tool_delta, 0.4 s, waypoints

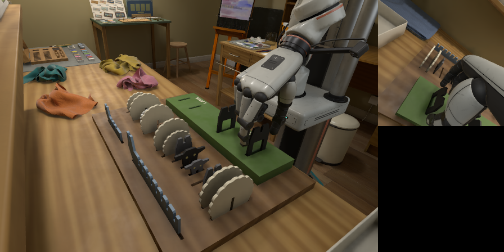R 180 299 465, 1 100 -1, -86 0 -52, 51, tips 21 17 177, 21 116 178, 9 62 105, -14 57 91, -31 56 81. Camera 405, 1 52 85, 100 -3 0

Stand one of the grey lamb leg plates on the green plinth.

R503516448t500500500i500501500m500500500r500500503l500500503
